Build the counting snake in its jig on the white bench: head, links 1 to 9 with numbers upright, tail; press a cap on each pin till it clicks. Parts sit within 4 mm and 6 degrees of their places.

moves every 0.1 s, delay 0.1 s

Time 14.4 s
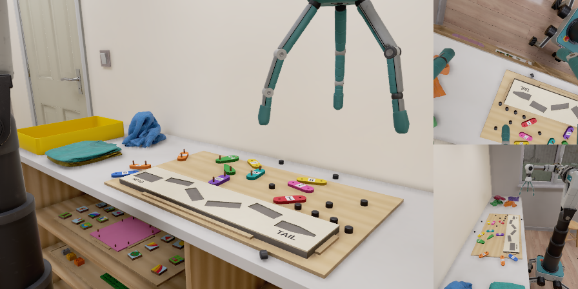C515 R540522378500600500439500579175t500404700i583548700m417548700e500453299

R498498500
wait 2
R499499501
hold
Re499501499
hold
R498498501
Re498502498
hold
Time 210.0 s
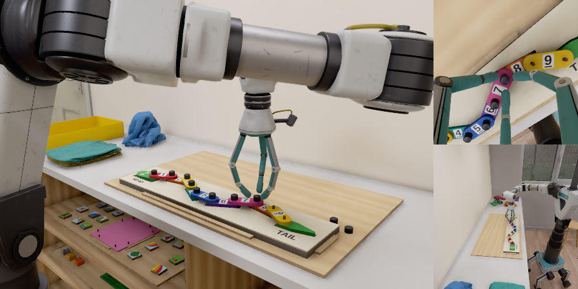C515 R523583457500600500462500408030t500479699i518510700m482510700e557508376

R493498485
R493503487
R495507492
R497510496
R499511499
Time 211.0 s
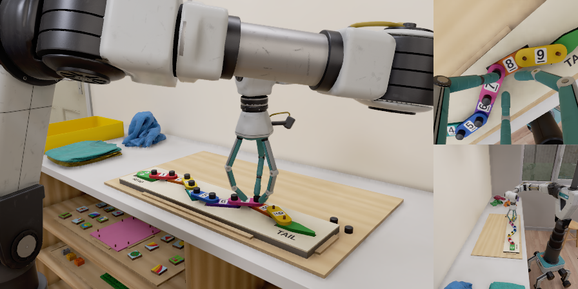C515 R521584454501600502462502408031t500481698i520512699m480511700e558507372

Rt500494503
Rt500494504
R498506497t500493504
R498499497
R499491498t500492504
R501483498t500493503
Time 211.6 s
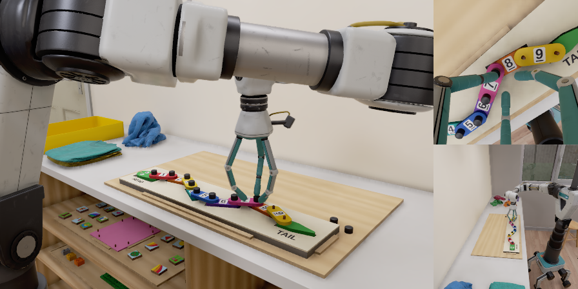C515 R521584453500600502462502408032t500478700i520512699m480511700e558507371

R509480498499501500500
R520483495499503500500t500502498
R536490491500505500500t500505497
R552495489500507500500
R564500486500509500500e501488466
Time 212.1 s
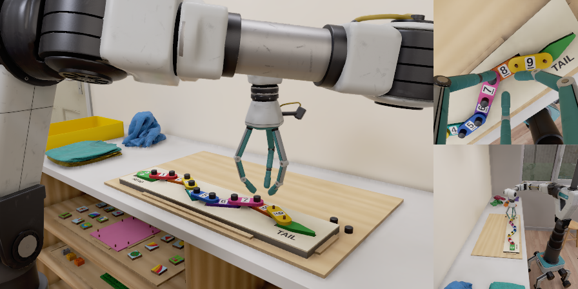C515 R529579451500600500459500409033t500476700i520512699m480511700e558505369

R570505485500510500500
R570514485500510500500
R567525485500509500500
R557530487500508499500
R543528490500506499500
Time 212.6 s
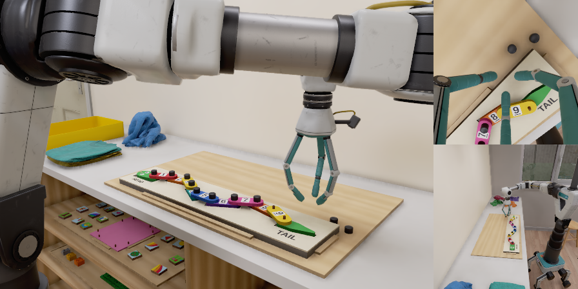C515 R556584445499600500447499415033t500477699i520512699m480511700e558502357

R527520493
R513510496500502499500
hold
hold
hold
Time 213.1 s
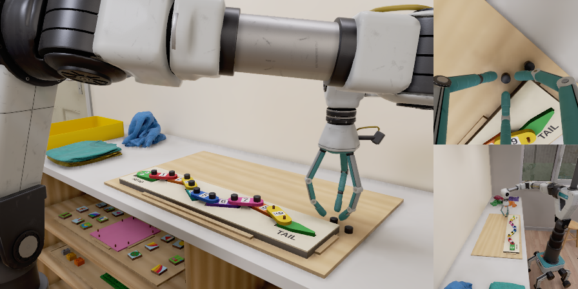C515 R565590443500600500444500417033t500477699i520512699m480511700e557503355

hold
R499505500t500505500i496498500m505497500
R498511500
R498513500i496498500m505497500
R498509500t500505500i496498500m505497500
R499504499i496498500m505497500
Rt500505500i496497500m505497500
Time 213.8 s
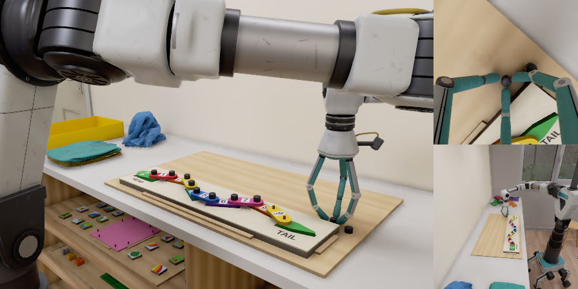C515 R565594443500600500444500417021t500483699i515509699m486508700e557504355

Rt500505500i496497500m505497500
R499497500t500502499i498498499m503498498
R497491500t500503498i495497498m506497497
R493482500
R482469502
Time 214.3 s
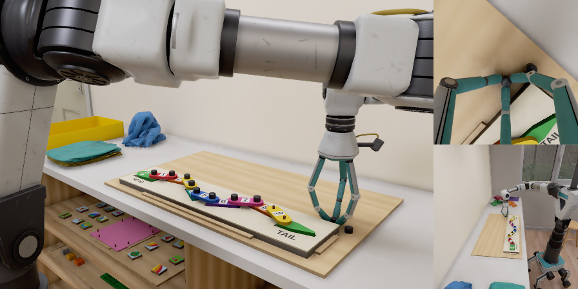C515 R565594443500600500444500417014t500486699i513507699m489506699e557504355

R468459503
R451460505
R438468506
R432483506500500500500e501499514
R434495507
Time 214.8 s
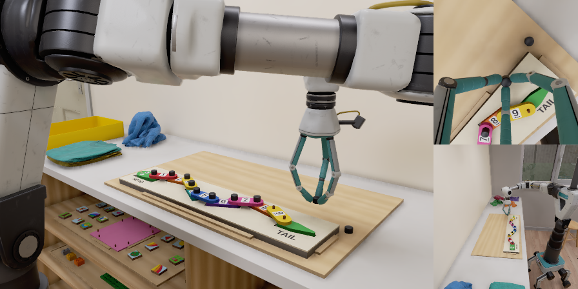C515 R552581445500600500444500417014t500487699i513507699m490506699e558502356

R446504505
R461507504
R477506502
hold
hold
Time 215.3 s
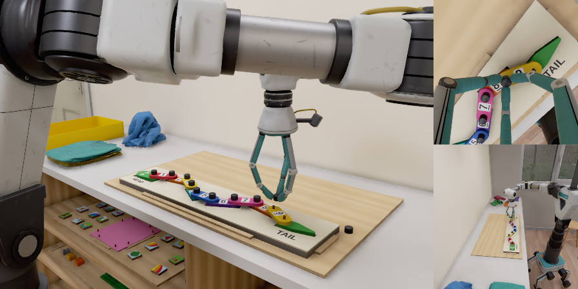C515 R533581447500600500443500418014t500487699i513507699m490506699e558503362

R498499499
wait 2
R498500499
R497501499
R497503499
R498504499i494498498m504497499
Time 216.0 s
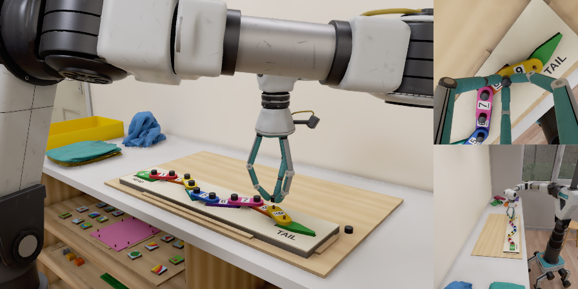C515 R532582447500600500443500418014t500487699i513507699m490506699e558504363

R498506499
R499507499
R499507500
R499507500t500503500i496497498m506498498
hold
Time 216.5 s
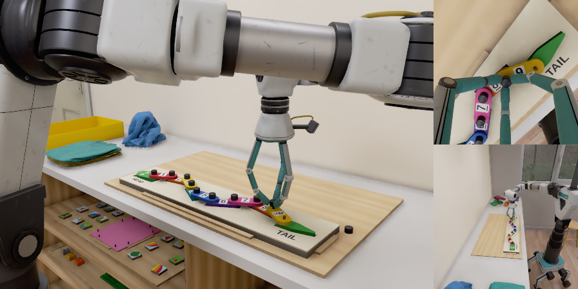C515 R531585447500600500444500417014t500487699i512508699m489506700e558504363

hold
hold
hold
Rt500501499i498498499m503499499
R499500499t500500499i499500500m500500501
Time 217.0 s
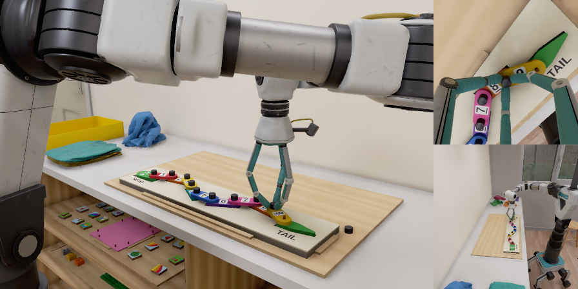C515 R531586447500600500444500417014t500487699i512508699m489506700e558505363

Rt500499500i501501500m499500500
R499498499t500498501i501501500m498501500
R498496500t500498501i502501500
R498493500t500497500i503502500m497502500
R497488499t500493500i506503500m493504500
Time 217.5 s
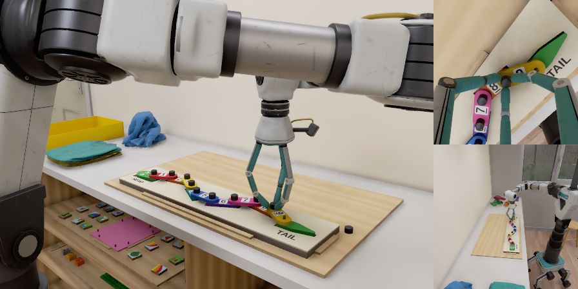C515 R531586447500600500443500418019t500484700i514509699m487507700e558505363

R496484496
R494486491
R491491487
R491498486
R492503489
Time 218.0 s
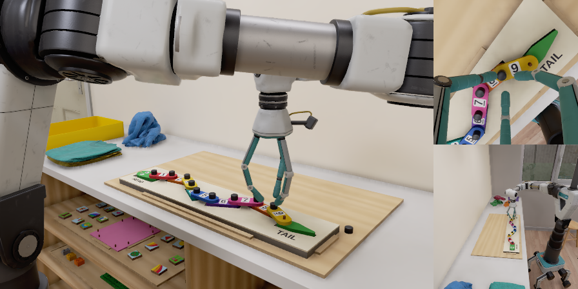C515 R530582445500600500444500417032t500477700i520512699m480511700e558503361

R495507493
R497510497
R498511499
R498512498
R498511498
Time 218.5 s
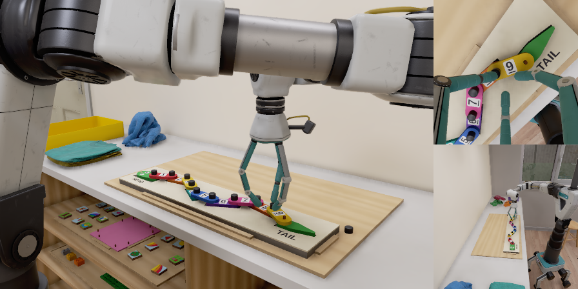C515 R528584443500600501443501418032t500478699i520512699m480511700e558504359

hold
hold
R498503497t500497502
R498495497
R500486497498501501500t500497503
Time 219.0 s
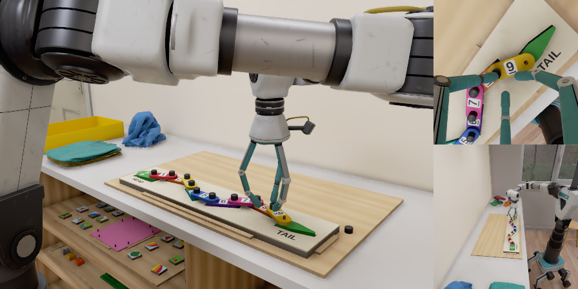C515 R528584443501600502443502418032t500479699i520512699m480511700e558504358

R504479497498504501500t500498502
R517479495499511501500
R531486492500519500500t500501499
R551494488500530500500
R565498485500538500500t500501499
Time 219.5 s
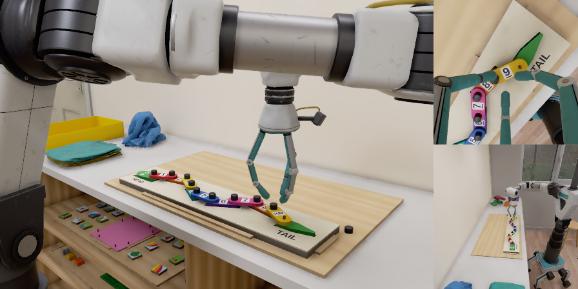C515 R534578441500600500433500425033t500477700i520512699m480511700e558502356

R575502483500544500500
R576508482500545500500
R568520483500540499500
R555528486500532499500
R535530491500521499500
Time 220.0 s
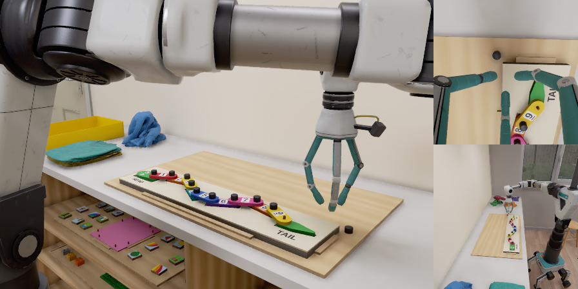C515 R563582434499600500404499473033t500477700i520512699m480511700e556499346

R519524495500512499500
R506515498
hold
hold
hold
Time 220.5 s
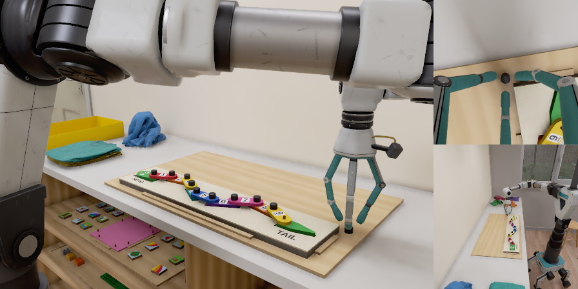C515 R570590432500600500401500488033t500477700i520512699m480511700e556500345

hold
R499505500t500506500i497498501m505497500
R499511500
R499513500t500506500i496498501m506497500
R499509500t500506500i495497500m506497500
Rt500506500i495497500m505497500
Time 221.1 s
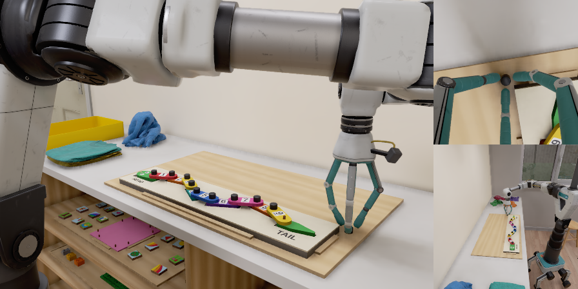C515 R570593432500600500401500487022t500483700i517510700m485508700e556501346

Rt500506500i495497500m505497500
Rt500502499i498499499m502499499
R498498500t500505498i493496497m507496497
R497491500
R493482500i494496498
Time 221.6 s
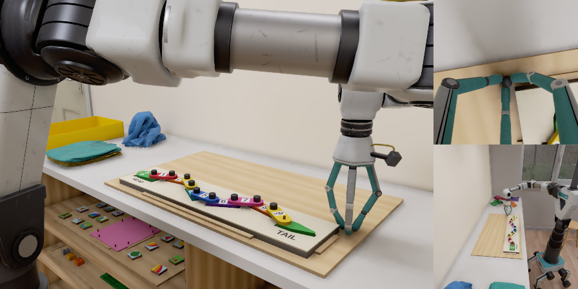C515 R570594432500600500401500487014t500488700i513508700m489506700e556501346

R482468500
R467459500
R449460501
R436468501
R430483501
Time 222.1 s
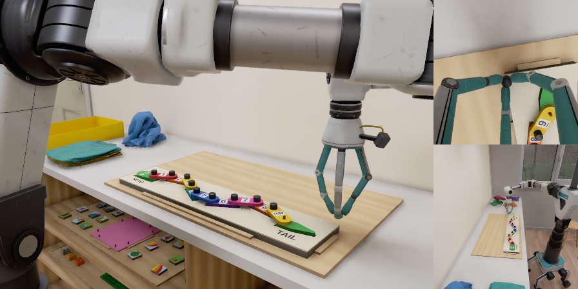C515 R562583433500600501401500487014t500488700i513507700m489506700e556499344

R432495500e502500509
R445504500
R460507500
R477506500
hold
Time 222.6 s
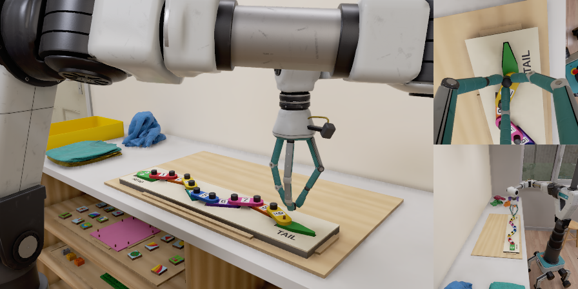C515 R538581434501600500401501487014t500488700i513507700m489506700e557499347

hold
hold
hold
R498499501
R498501501
R498503501
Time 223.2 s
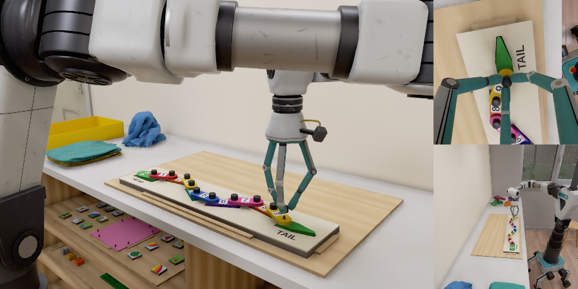C515 R535582434500600500401500487014t500488700i513507700m489506700e557500348

R499504501
R499506500
R499507500
R499507499
R499506499i494498498m507497498
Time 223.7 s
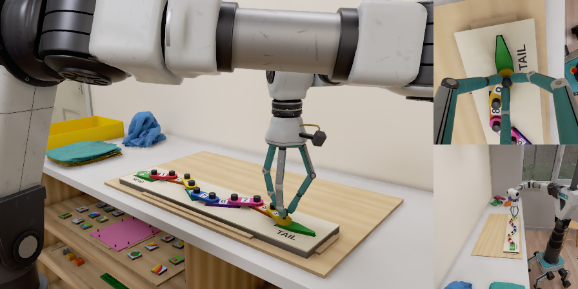C515 R535584434500600500401500487014t500488700i513507700m489506700e557500349

R499504499
hold
hold
hold
R498500500t500503499i495497498m505497498
Rt500501500i498499500m502499500
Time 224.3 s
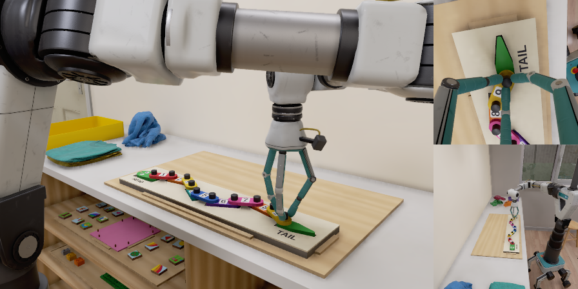C515 R535586434500600500401500487014t500488700i513508700m489506700e557501349

Rt500499500i501500500m499500500
R499498500t500499500i501501500m499501500
R499496500t500498500i502501500m498501500
R499493500t500498500i502502500m498502500
R497488499t500494500i505503500m495503500
R494485498t500492500i505503500m493504500
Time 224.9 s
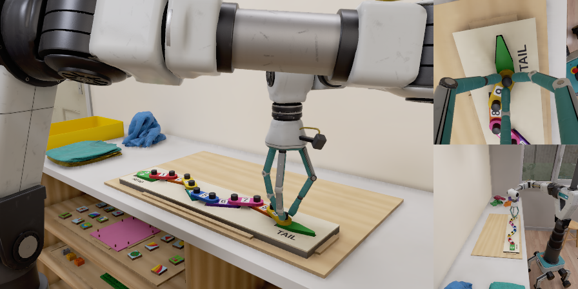C515 R535585434500600500401500487020t500485700i516510700m486508700e557501349

R488486497i503501500
R483491497
R482498497
R485503498500499501500
R490508498
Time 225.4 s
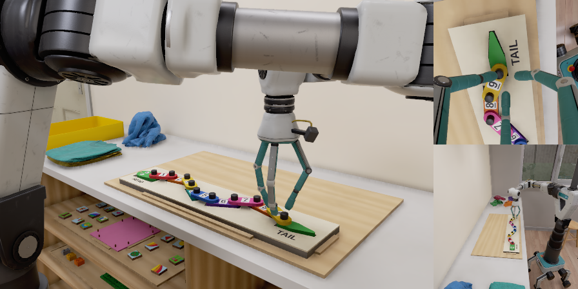C515 R531582434500600500401500487033t500478700i520512700m480512700e557500349

R495510499
R498511499500500500500
R498512499m501500499
R498512499
hold
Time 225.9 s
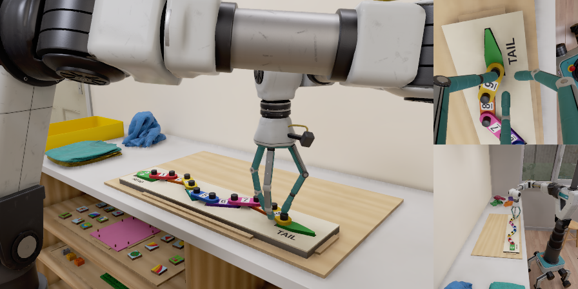C515 R530584434501600501401501487032t500479698i520512700m481512700e557501350

hold
Rt500498502
hold
Rt500497503
R497506499
R497500499
R498493499t500496503
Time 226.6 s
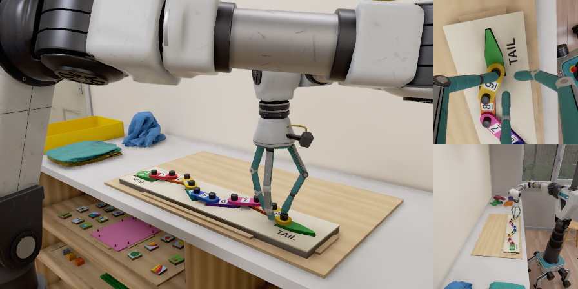C515 R530584434502600501401502487031t500479698i520512700m481512699e557501350

R498487499
R499485499
Rt500501499
hold
Rt500502498
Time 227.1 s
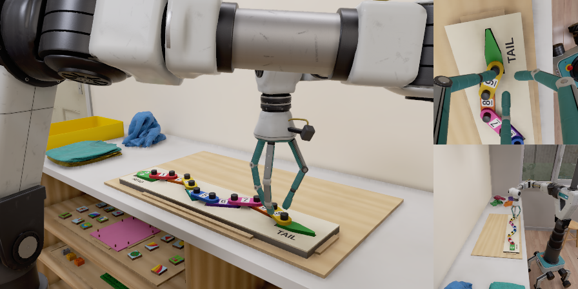C515 R529581433500600500401500487034t500476701i520512700m481512699e557500349

Rt500501499
hold
R498498500t500497500i502501499m497501500
R498493500t500492500i507504499m492504500
R497486501500498500500t500487500i512507500m488506500
R493475505500492500500t500484500i515508500m486508500
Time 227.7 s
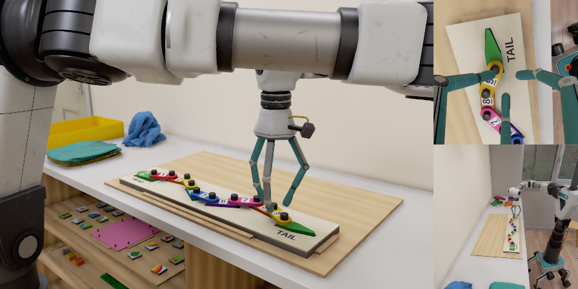C515 R529579433499600500401500487043t500472699i524514699m476514699e557500349

R487466510500484500500t500485500i513507500m487508500
R478460518500474500500t500491500
R470456525500465500500
R464455530500458500500e503498548
R462455532500454499500i501501500e501496555
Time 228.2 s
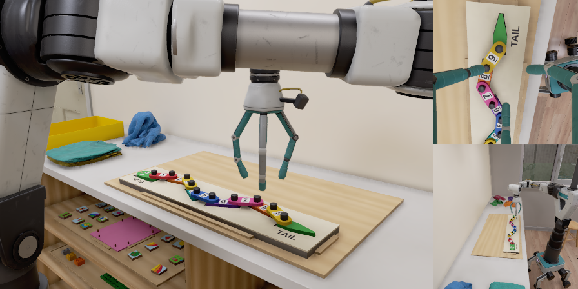C515 R523566440499600500409499459077t500455699i538522699m461523699e558500356

R461455533500452499500e498493559
R461455533500451499500
R460455534500451500500
R460455533500450500500e489483558
R460455533500451500500e487468553
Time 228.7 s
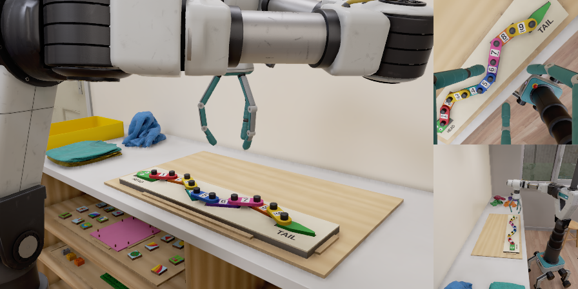C515 R508548453500600500454500411078t500455699i539523699m461523699e558497381

R461455533500451500500e485455547
R463455530500455500500e483454542
R467457527500460500500
R475463520500469500500
R482472514500478500500
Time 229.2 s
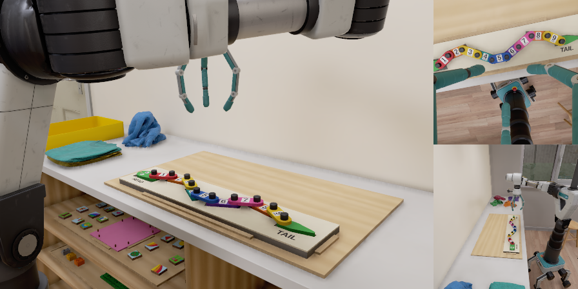C515 R495531466500600499515499401078t500455699i539523699m461523699e552483402

R490483507e495479503
R494491503501494500500
hold
hold
hold
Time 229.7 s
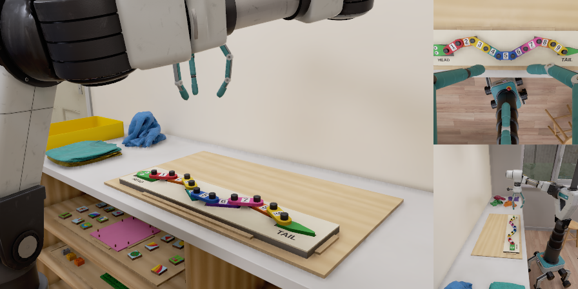C515 R491525469500600500530500405078t500455699i539523699m461523699e549475406

hold
hold
R499499499
hold
hold
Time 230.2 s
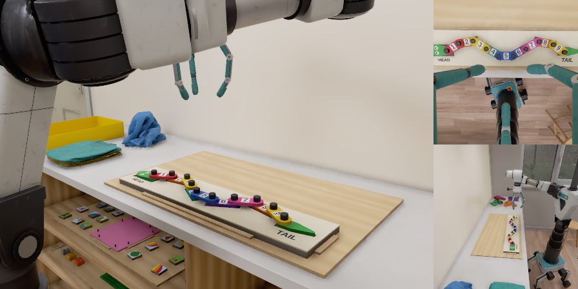C515 R491525469500600500530500405078t500455699i539523699m461523699e549475406

hold
hold
hold
hold
hold
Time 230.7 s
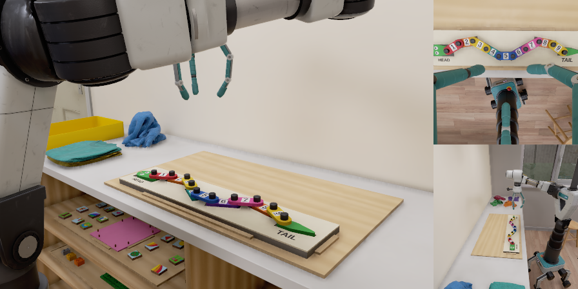C515 R491525469500600500530500405078t500455699i539523699m461523699e549475406

done
